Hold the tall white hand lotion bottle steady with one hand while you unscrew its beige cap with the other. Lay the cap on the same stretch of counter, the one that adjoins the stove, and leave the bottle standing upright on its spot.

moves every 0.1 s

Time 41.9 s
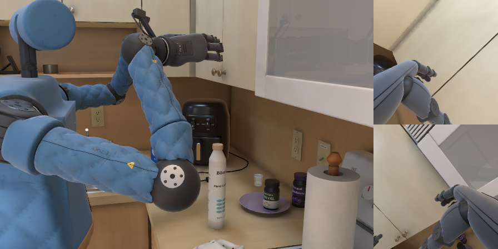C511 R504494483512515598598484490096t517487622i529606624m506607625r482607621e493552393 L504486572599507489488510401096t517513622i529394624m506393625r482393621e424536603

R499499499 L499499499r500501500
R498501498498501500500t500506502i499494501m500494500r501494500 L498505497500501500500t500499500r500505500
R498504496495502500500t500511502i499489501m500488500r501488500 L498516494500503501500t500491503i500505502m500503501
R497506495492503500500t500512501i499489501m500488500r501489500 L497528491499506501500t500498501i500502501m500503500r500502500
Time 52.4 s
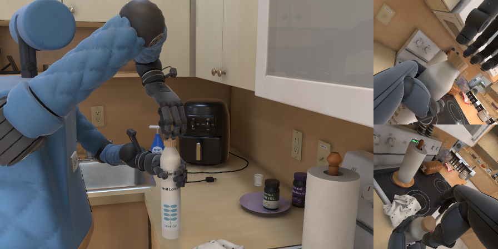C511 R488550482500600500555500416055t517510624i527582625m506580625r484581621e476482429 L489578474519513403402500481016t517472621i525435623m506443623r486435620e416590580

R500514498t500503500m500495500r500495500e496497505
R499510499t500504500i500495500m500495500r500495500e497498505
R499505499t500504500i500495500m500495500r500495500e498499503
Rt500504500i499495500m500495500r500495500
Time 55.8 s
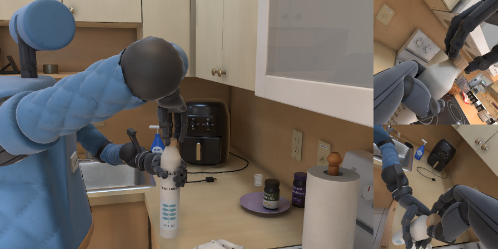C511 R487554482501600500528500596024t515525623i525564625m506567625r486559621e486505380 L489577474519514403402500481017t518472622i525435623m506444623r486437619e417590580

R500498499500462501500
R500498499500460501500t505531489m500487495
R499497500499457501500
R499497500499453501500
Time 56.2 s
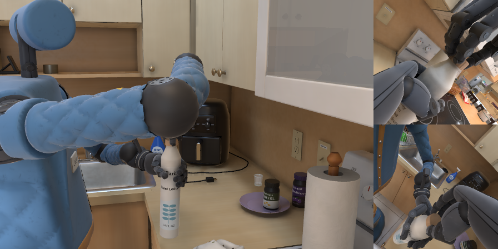C511 R488554481500600500460500592025t516525624i525564625m506567625r486559621e492518386 L489577474519514403402500481016t518472622i525435623m506444623r486437619e417590580

R499498500500449500500e512514541
R499498501500447500500
R499497500499446501500
R498497500499446501500e502501554
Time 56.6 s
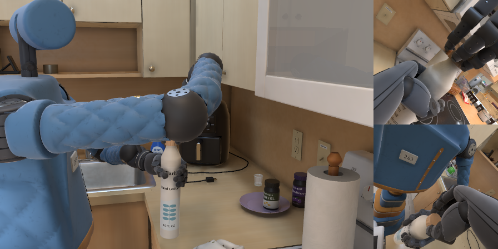C511 R488554481500600501407500536024t517525624i525564625m506567625r486559621e496524404 L489577474519514403402499481016t518472622i525435622m506444623r486436620e416590580

R498497501499445500500e497487551
R498497501499446499500e492472546
R498497500499449499500e488464539
R498497500499453500500e482455533
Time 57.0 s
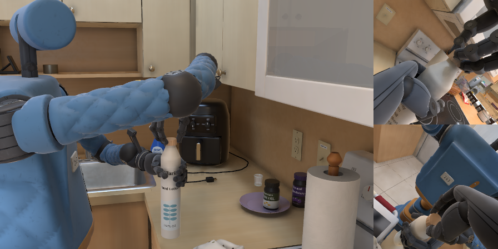C511 R488554481500600501409501458024t517525623i525564625m506567625r486559621e493514423 L489577475519513403402500481016t517472622i525435622m506444623r486436620e416590580

R499496500499458500500e479455528
R499496500499464499500e480464523
R498496499499473499500e484475516
R498496499499480500500e488483511
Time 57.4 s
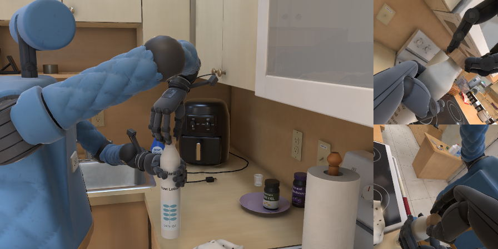C511 R488553482500600500444500417024t516525623i525564625m506567625r486559621e485498432 L489578474519513403402500481016t517472622i525435622m506444623r486436620e416590580

R499496499500484500500e491487508
R499496499500488500500t504528491i499484494m500488495e494492505
Rt504525492i499486495
Rt504522494i499487496m500490496
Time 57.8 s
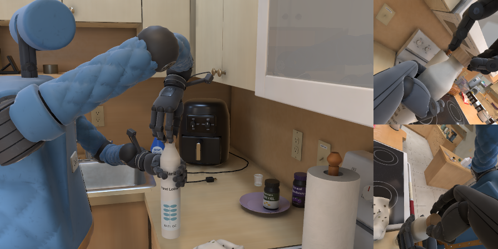C511 R488552481500600500459499409024t517525623i525564625m506566625r486559621e483495433 L489577474519513403402500481016t516472622i525435622m506444623r486436620e416590580

hold
hold
R498493499e497495502
R498486499e492488502 L499498500
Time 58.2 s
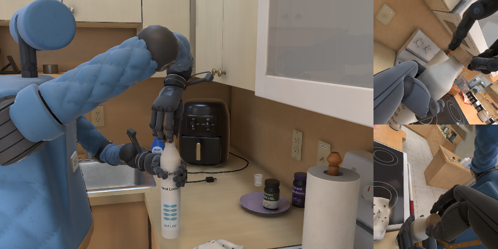C511 R488551481500600500459499409025t518524624i525564625m506566625r486559621e482494434 L489577474519513403402500481016t516472622i525435622m506444623r486436620e416590580

R498479499e486481504 L504499505501498500500
R499476499500502500500e483479505 L510499511501497500500
R499483499500512499500 L517498519501496500500
R499494499500525499500e507507495 L522498525501493500500
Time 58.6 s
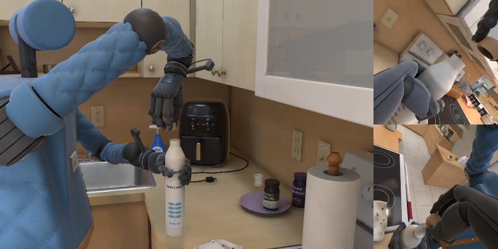C511 R488543482500600500452500412025t518524624i525564625m506566625r486559621e476486435 L493578479523513404403500477016t516472622i525435622m506444623r486436620e416589582

R500499499500538500500e517517487 L527499530501489500500
R500499498500547500500t502524493 L531501532501486500500
R499499497500550500500t503527491i499485495m500489496e521520470 L530501532500484500500
R498499497500550500500t503530490i499483494m500488496e525528461 L528501531500483500500e497510491
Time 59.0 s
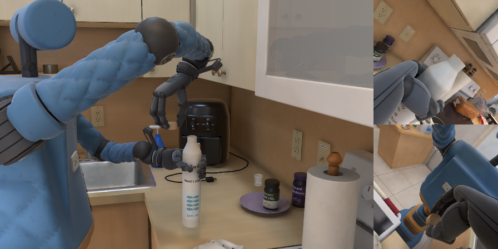C511 R488543482501600499408500460024t517524624i525564625m506566625r486559621e484493426 L507578494541513410409500459016t516472622i525435622m506444623r486436620e413590581

R499499497500550500500t504531488m500488495e521529457 L528502530501482500500e499511488
R499499498500551500500t504531489i499482494e515525454 L527503528501482499500e501512485
R498499499501551500500m500487495e511526453 L525505526501484500500e502511484
R498498499501551500500 L523507524500486500500e503510484
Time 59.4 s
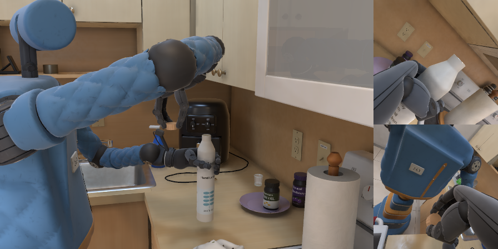C511 R488543482500600498406501535024t517525623i525564625m506567625r486559621e491504406 L520581508562514423422501437016t516472622i525435622m506444623r486436620e413595576

R499498499501551500500e494500454 L519512520500489500500e502509486
R499498499500550499500 L514515516501492500500e500507488
R498499499500550499500 L509515511501495500500e499506491
R498498499501549499500 L505514507e499504494
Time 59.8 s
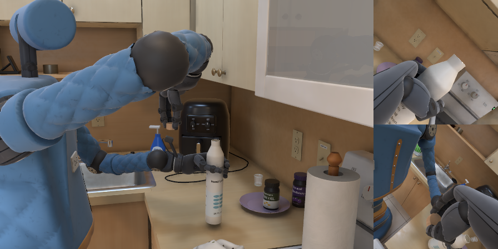C511 R488543481499600498458502591024t517525623i525564625m506567625r486559621e486498388 L528588516571513431431501428016t516472622i525435622m506444623r486436620e412599570

R498498499501542499500 L502512505e499503497
R498499500501532499500 L501507503500499501500e500501498
R499506501504520498500 L501502501e502500499
R500513502507511496500 L500501500e502499500
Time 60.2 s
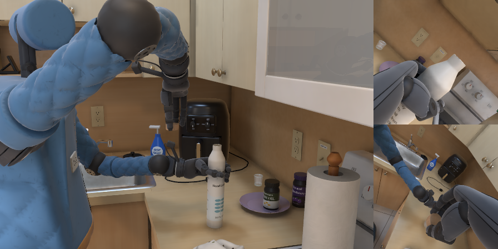C511 R488543482500600500504500600024t517525623i525564625m506567625r486559621e477487381 L529591517572513432431501427016t517472622i525435622m506444623r486436620e412600569

R501520502509509494500t504527491i499484494m500488495 Le501500500
R501522503510508492500t503523493i499486495m500489496
R499519502508506493500
R498514501506505496500t503526492i499485495m500488496e493488508
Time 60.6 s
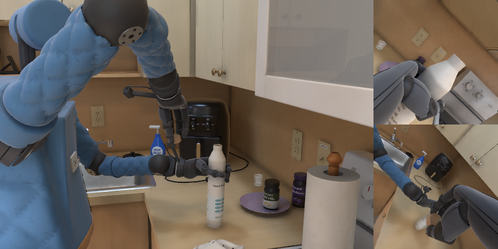C511 R490553483511598514517485597024t517525623i525564625m506567625r486559621e472481382 L529591517572514432431501427016t517472622i525435622m506444623r486436620e412600569

R498511501505504497500t503521494i499487496m500490496e501499504
R498512501504504497500e511514497 Lt503477494i500508499r500505498
R499515501505505496500e522533491
R501523503507507495500t502522494e530549490
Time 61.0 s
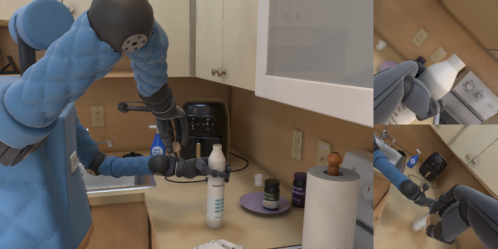C511 R489560484516597520523477595024t518525623i525564625m506566625r486559621e477487381 L529591517572514432431501427017t517473622i525434623m506444623r486436619e412600569

R502529504508509495500e531557494 Lr500504499
R502536505507511497500t502523493m500490496 Li500510497r500504499
R502543506505512499500t503527492i499485495m500489496
R501548507501512502500t504530490i499483494m500488495
